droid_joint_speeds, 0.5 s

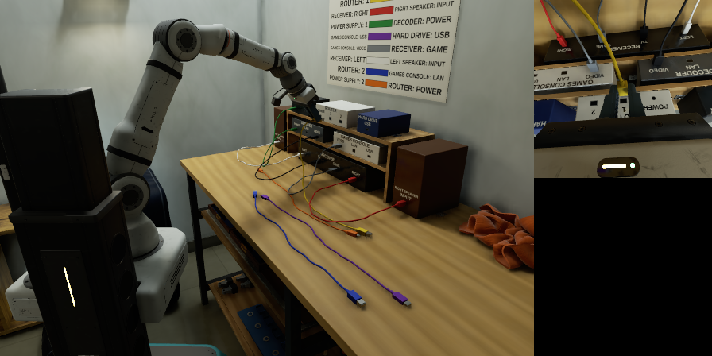R joints 46 25 84 -14 37 23, 517 -517 226, 29 -50 -82, 87 49 1, 14. Torso joints 353. Base. Camera -763 -423 491, 93 6 -36, 5 -100 -3

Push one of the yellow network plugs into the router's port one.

[0.01, 0.06, -0.10, 0.01, 0.04, -0.03, 1.00, 0.000, 0.000, 0.000, 0.000]
